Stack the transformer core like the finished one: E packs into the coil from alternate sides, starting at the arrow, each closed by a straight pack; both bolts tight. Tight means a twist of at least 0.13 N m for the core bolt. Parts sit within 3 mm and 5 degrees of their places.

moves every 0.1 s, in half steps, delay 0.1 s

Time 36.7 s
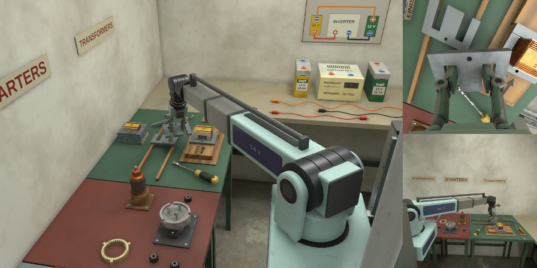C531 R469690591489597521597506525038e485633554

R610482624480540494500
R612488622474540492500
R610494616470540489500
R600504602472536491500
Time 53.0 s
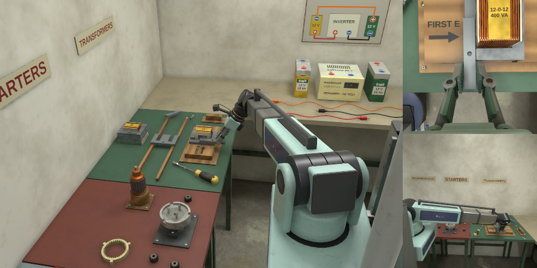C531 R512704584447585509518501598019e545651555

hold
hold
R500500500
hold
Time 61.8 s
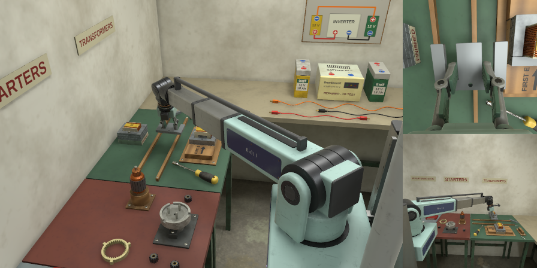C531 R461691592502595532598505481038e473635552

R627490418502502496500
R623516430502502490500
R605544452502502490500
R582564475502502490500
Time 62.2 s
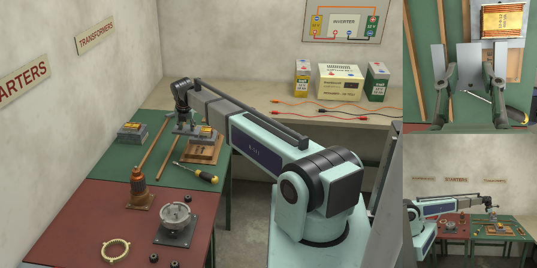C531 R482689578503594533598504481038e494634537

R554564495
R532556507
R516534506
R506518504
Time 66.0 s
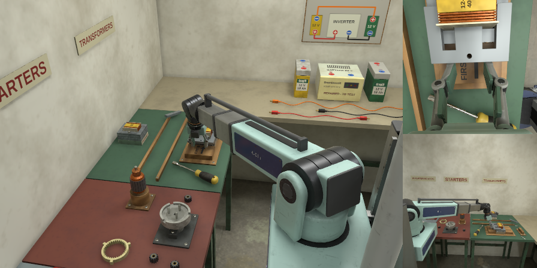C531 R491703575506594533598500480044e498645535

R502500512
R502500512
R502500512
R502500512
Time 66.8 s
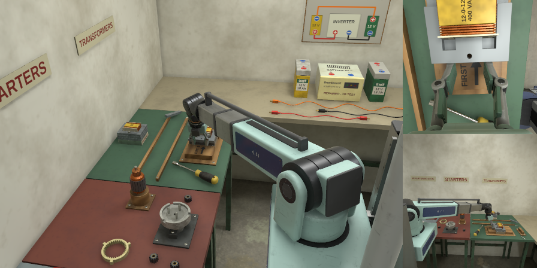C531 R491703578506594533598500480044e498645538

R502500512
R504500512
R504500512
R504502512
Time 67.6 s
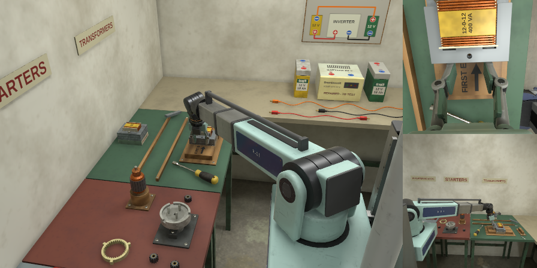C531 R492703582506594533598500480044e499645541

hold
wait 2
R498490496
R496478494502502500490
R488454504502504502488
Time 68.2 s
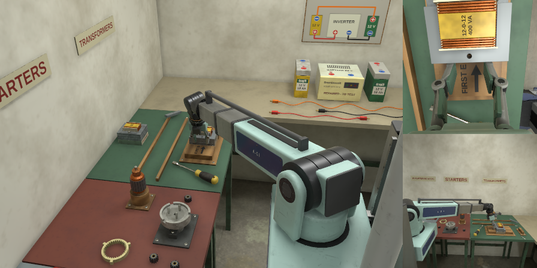C531 R492703582506594533598500480044e499645541

R480436522504506504500
R463426557504508508500
R444428589502508512500
R428440617502508518500
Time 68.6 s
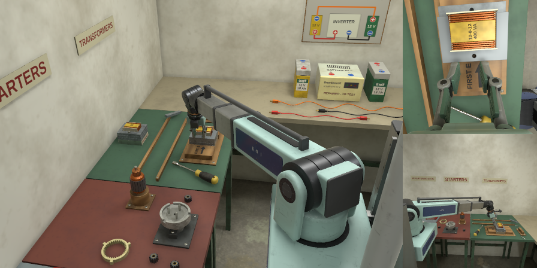C531 R490695584506594534597502477032e497639542

R420458633500508522500
R415474641502508522500
R415488643502510518500
R415500645504510512500
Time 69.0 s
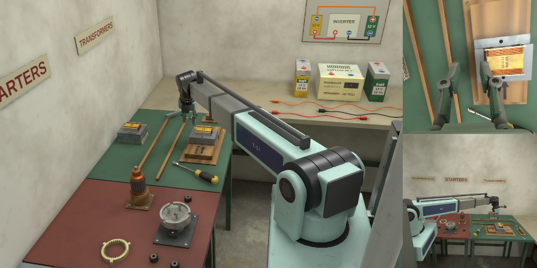C531 R478687602498594534596512473032e490632561

R415510645504512506500
R417520647508512496500
R419528647510514488500
R423536645514516480500
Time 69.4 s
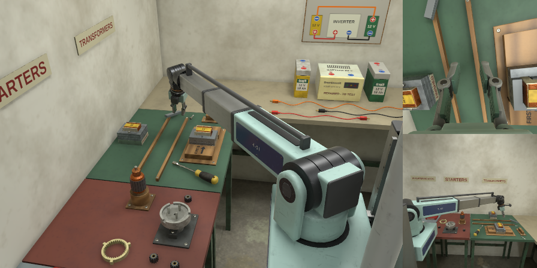C531 R466688625496593536593516468032e479633582

R427544641516518476500
R436554631516518476500
R448558615514516480500
R464556587512512486500
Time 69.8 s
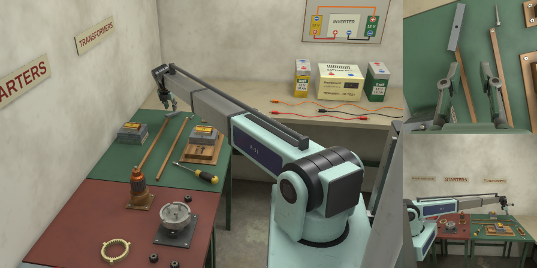C531 R453695649511590543591508460032e457643604

R479550558508508490500
R491534532
R498518516504502498500
R500506506
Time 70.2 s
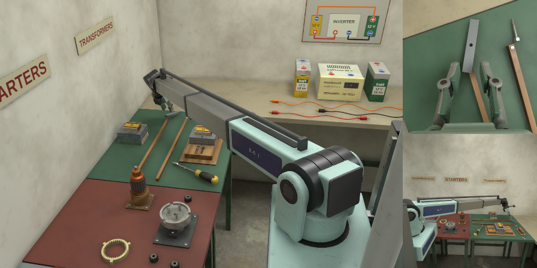C531 R450702658518587546590505456032e451649610

hold
hold
R502514506
R506526512
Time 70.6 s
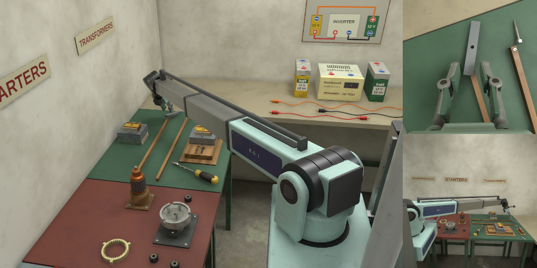C531 R450703658518587547589505456032e451650610

R508536518
R510538520500500502500
R508534518
R506530514
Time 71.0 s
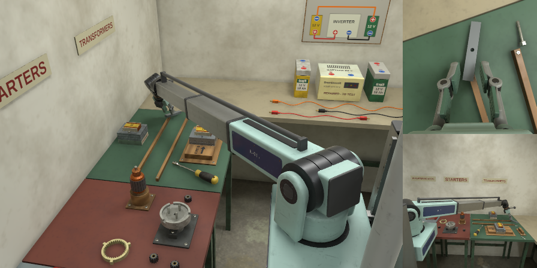C531 R451707660518587547589506456032e452654612

R504520510
hold
hold
hold
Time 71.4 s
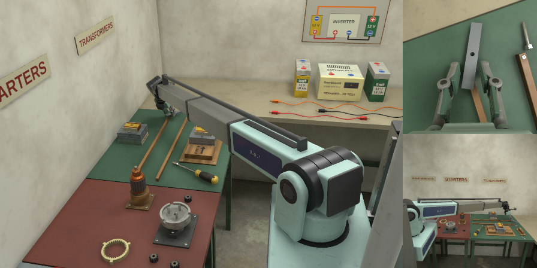C531 R451711662517587547589506456032e453658614

R500500500500500500468
hold
hold
hold
hold
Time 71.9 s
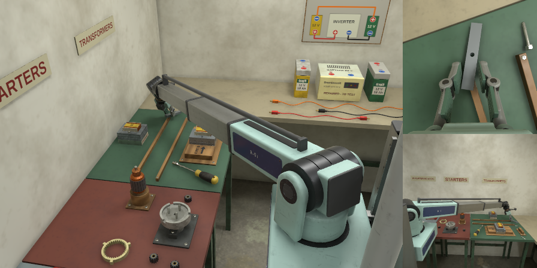C531 R452711662517587547589506456021e453658614

hold
R498492500
R498474500
R498460500
R500452500
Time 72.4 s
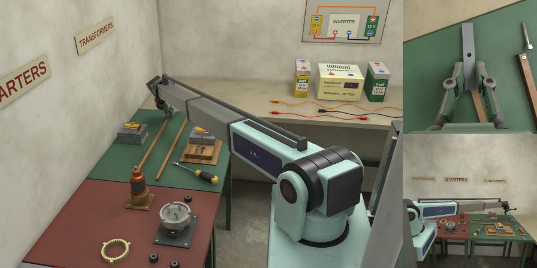C531 R451710663517587547589506456019e453657614

R500458498
hold
hold
hold
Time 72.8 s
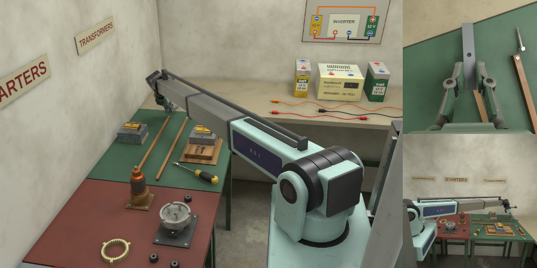C531 R451704662517587547589506456019e453651614

hold
R514492488494484500500
R530488475490466502500
R559482451484444504500
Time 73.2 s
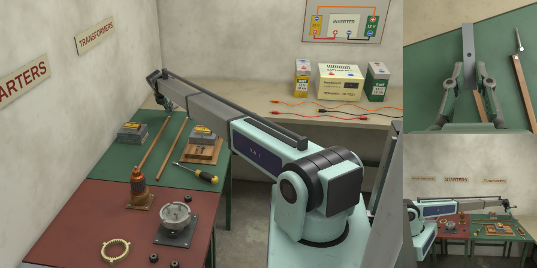C531 R452703662516587546591506458019e453651614

R583478431482428508500
R604478416484418506500
R616478404488414504500
R622480398494412496500
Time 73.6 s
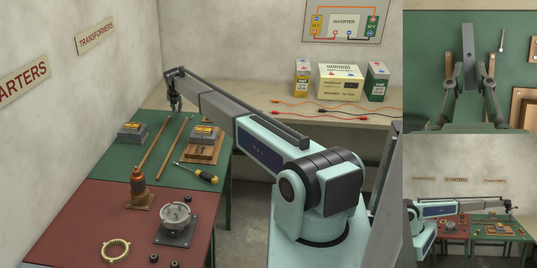C531 R464700652497592540600506493019e472646607

R624482396498414490500
R624484396502414488500
R624486394504414488500
R626490394508414494500
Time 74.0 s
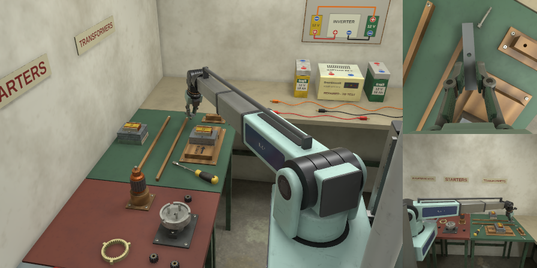C531 R483698636484592534593502537019e497643595

R624492392510412502500
R622494392514410516500
R616496392516408526500
R606500400519414534500
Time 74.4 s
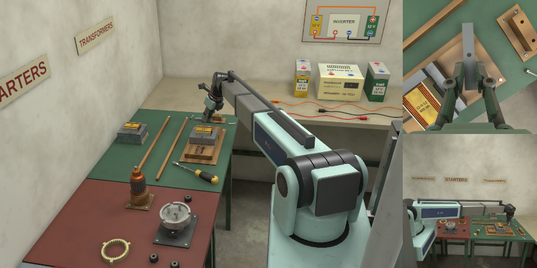C531 R502697620467590528567501575019e522642581

R590506410521422536500
R563512429521436532500
R539514451520452524500
R519512470516470516500
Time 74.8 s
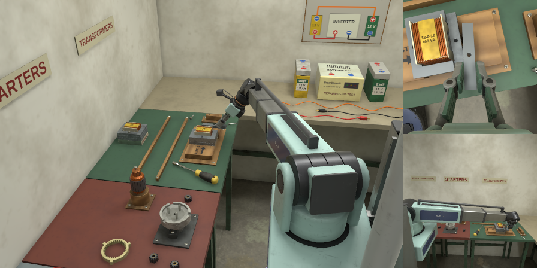C531 R516698606441579518529500596019e551649571

R508508486508484508500
hold
hold
hold
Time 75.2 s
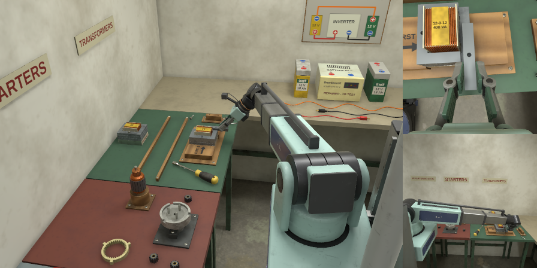C531 R517699604437576516522498597019e554652570

hold
R498502496
R498506494
R496510492502498500500
R498510494
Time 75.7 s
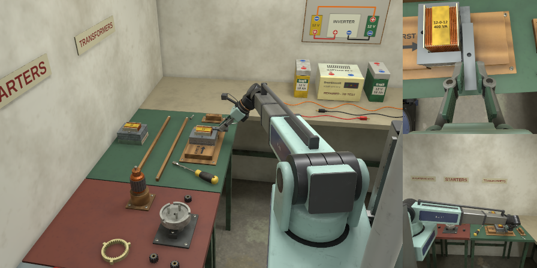C531 R516700603437576516522498597019e553652570

hold
R500504498500500500510
R500502498500500500508
hold
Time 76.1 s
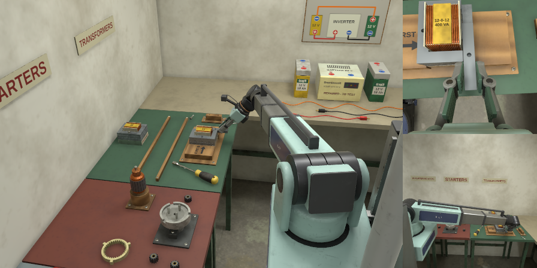C531 R516701603437576516522497598019e553653569

hold
R500500500
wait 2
R520500496494500484500
R542502493491500468500
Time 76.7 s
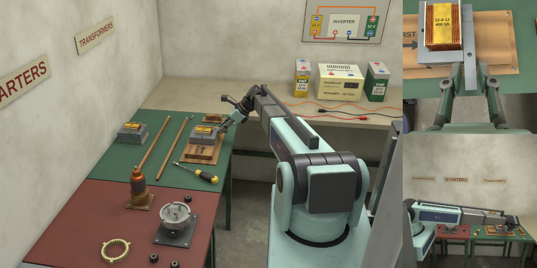C531 R516701603437576516521497598027e553653569

R562502487487498452500
R570502487485498446500
R562502495487498454500
R548504507491500466500
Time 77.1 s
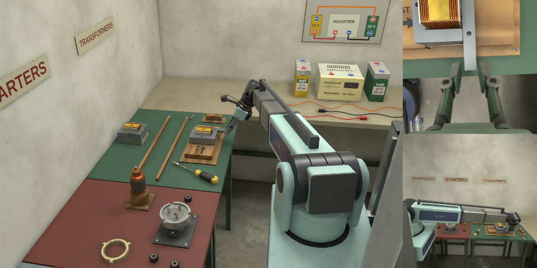C531 R525701601456589510520499598027e552648570

R530506521494500480500
R515506530
R497506528
R482504522
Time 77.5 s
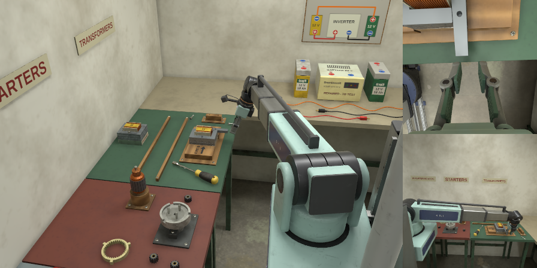C531 R529702604466594507520500598027e550645574

R472502513
R468500509
R468500507
R466500507
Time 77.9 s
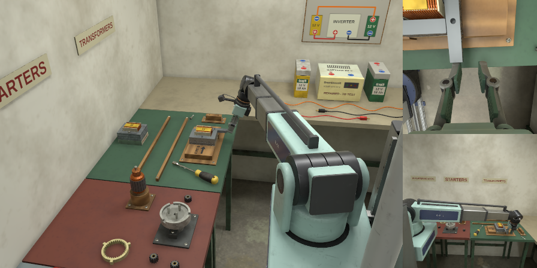C531 R526703606467594507520500598027e547646577

R466500507
R466500507
R468500505
R468500505
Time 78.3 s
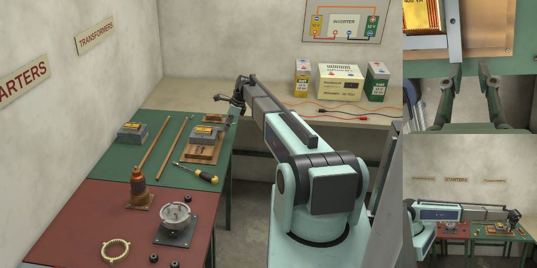C531 R521703607467594507520500598027e543646578

R472500505
R478500506
R486500504
hold
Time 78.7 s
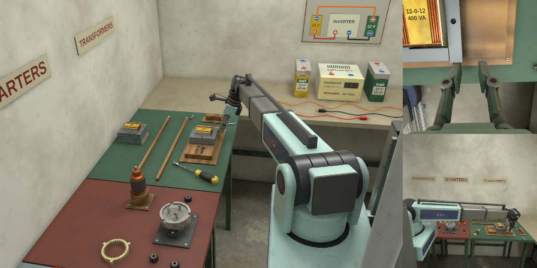C531 R517703608467594507520500598027e539646579

hold
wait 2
R506496500
R512494502
R516490512
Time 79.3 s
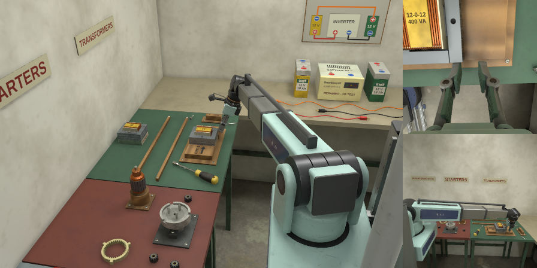C531 R516702608467594507520500598027e539645580

R518490526498504500489
R517494542492522498500
R517498554486548496500
R517502558482580492500
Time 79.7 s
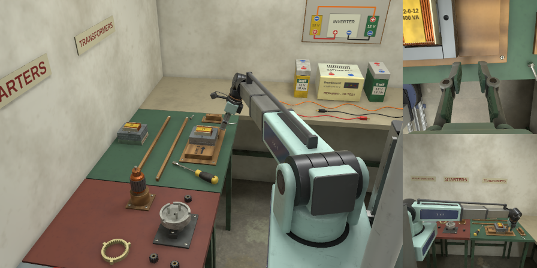C531 R519701611467594507522501597025e540644582

R517504558482604490500
R517504558486620490500
R517504558490628494500
R517506558492632498500
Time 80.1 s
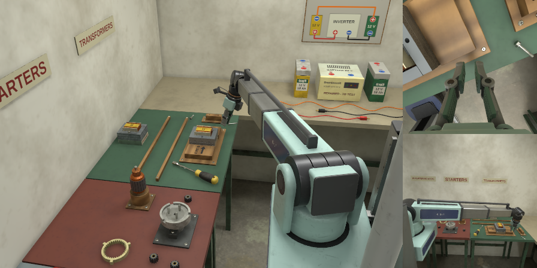C531 R521701620476596512564507577016e538644589

R517506558494634504500
R515508556488634512500
R515508556482632516500
R513510554472630519500
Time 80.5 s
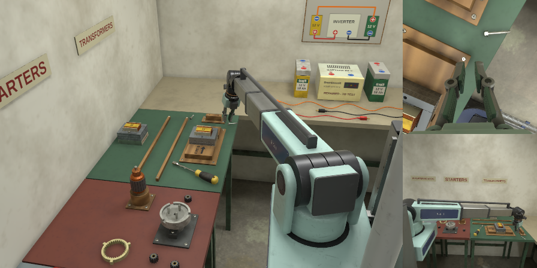C531 R524702629487597520598510518016e535644593

R513510552466628519500
R513512548460626515500
R513512544456624511500
R511512540460616505500
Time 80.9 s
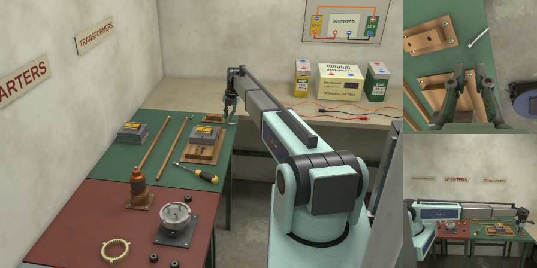C531 R526704637489599513586516451016e535645605

R509512532466604501500
R508510522476582498500
R506508514484562496500
R502506508492538496500
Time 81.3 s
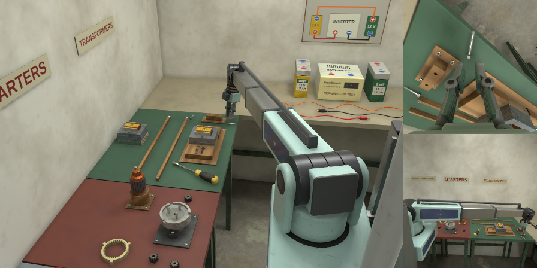C531 R527706642490599499541503409016e536647619

R500504504496520498500
hold
hold
hold
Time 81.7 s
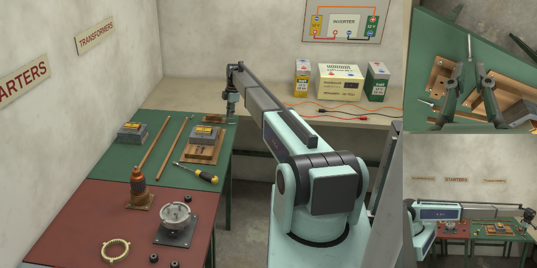C531 R528707643491600497530500405016e536647620

hold
R498514500
R498530498
R496542498500498500500
R496546498
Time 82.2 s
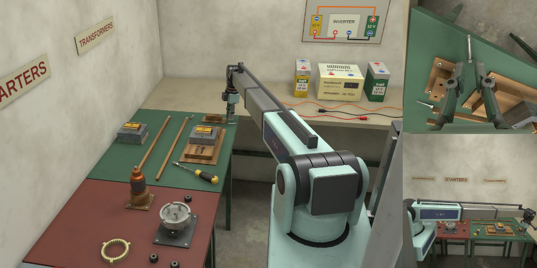C531 R527709643491600497530500405016e535648620

R496542498
R496534500
R498522500
hold
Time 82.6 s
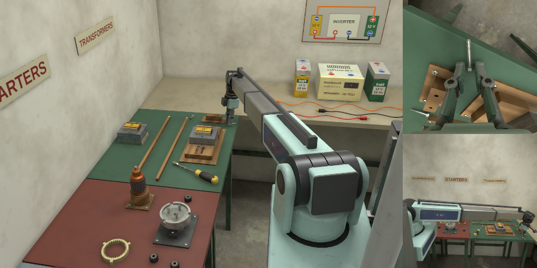C531 R527715643491600497531500405016e535655620

hold
hold
R500502500500500500484
hold
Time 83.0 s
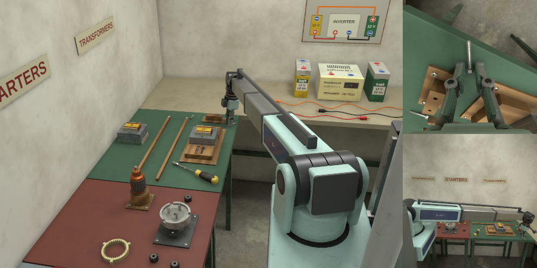C531 R527716643491600497531500405015e535656620

hold
hold
R500490500
R500470500
R500454500
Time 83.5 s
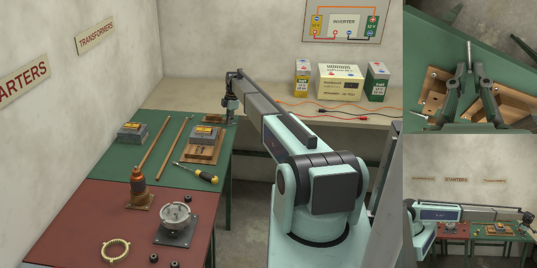C531 R527716643491600497531500405012e535656620

R500446500
R500456500
R500472500
hold
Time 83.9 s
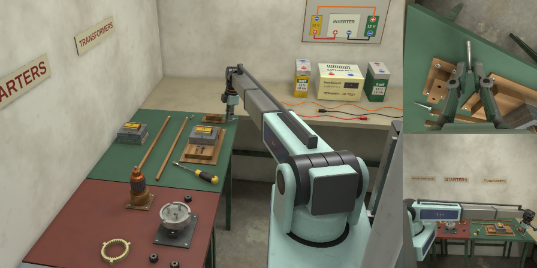C531 R527709643491600497531500405012e535649620

hold
hold
hold
R490488490494500518500
R478476476487500538500
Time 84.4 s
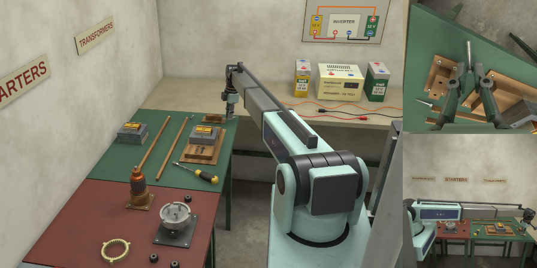C531 R527707643491600497531500405012e535648620

R457458447477500568500
R437444423468498593500
R420432399464498611500
R410426384460498623500
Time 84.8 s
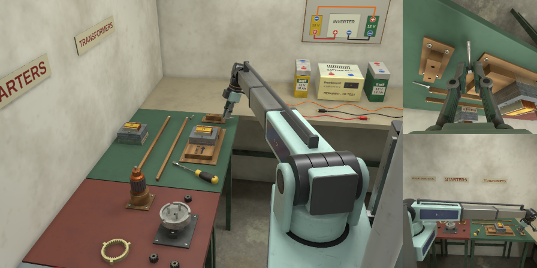C531 R520702635459590486531499405012e547648617

R406428378460498627500
R408434380460500627500
R424450397464500613500
R441468417468500595500
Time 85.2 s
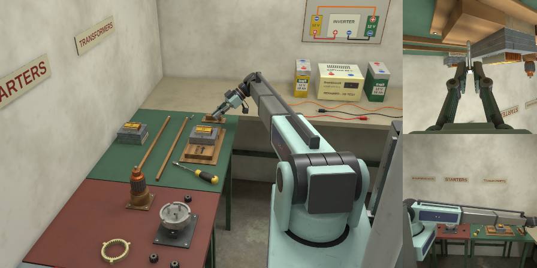C531 R507693619418551472532500405012e555660610

R463488443477500572500
R477504466483500552500
R488508482489500532500
hold
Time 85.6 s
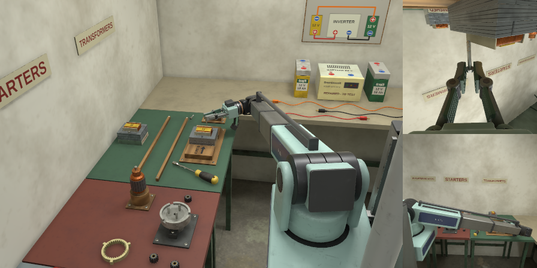C531 R500689608405507468532500405012e554678602

R498504498
hold
hold
hold
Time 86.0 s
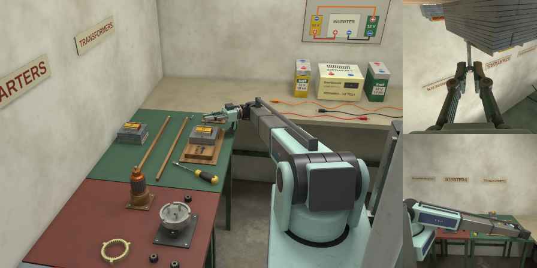C531 R499690608405499468532500405012e554683602

R500504500
R502508500502498500500
R502512502
R502514502
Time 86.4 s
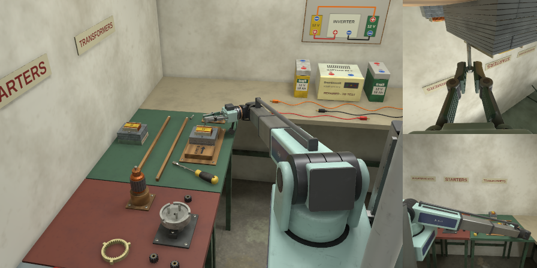C531 R499691608405499468532500405012e554684602

R500514500
R500516500
R498518498
R498518500
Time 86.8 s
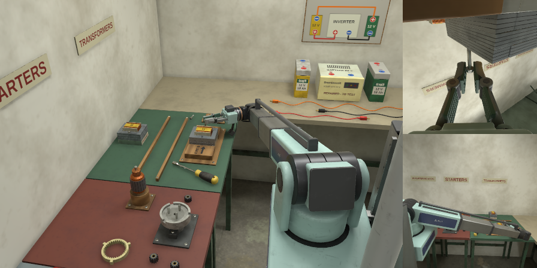C531 R499693608405499468532501405012e554686602

R498514500
R500508500500500500510
R500504500500500500506
hold
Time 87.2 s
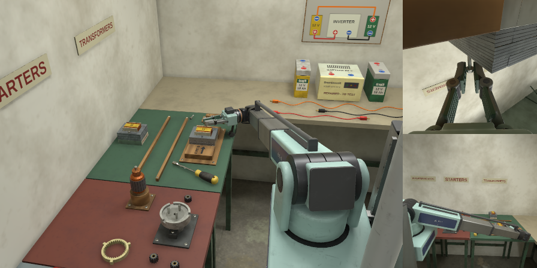C531 R499695608405499468532501405015e554687602

hold
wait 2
R506486502
R512474504502500498504
R512470508508502492500
